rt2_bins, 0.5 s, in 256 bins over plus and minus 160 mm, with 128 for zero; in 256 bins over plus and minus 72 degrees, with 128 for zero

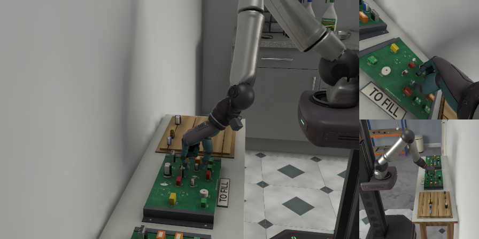R 458 208 52, 4 0 -100, 97 22 4, 15, tips 15 26 124, 15 68 126, 7 43 69, -10 41 61, -22 40 55. Base. Camera 347 1111 586, 15 -91 -39, -99 -17 -1

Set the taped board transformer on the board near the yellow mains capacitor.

0 127 32 128 128 128 120 195 128 128 128 128 128 128 128 128 131 128 128 131 128 127 129 128 128 128
